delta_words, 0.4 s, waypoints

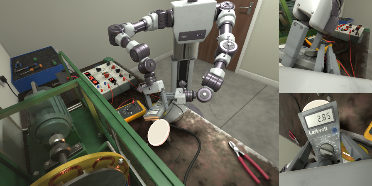R 37 569 567, 19 83 -53, -78 45 44, 87. L 48 544 634, -96 13 25, 28 22 94, 9. Camera 676, -7 62 78, 99 11 0

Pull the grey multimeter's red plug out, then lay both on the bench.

R left 2 up 2 away 3 tipaway 4 tipleft 5 close 9 L left 1 up 1 near 1 ccw 2 tipright 6 close 9
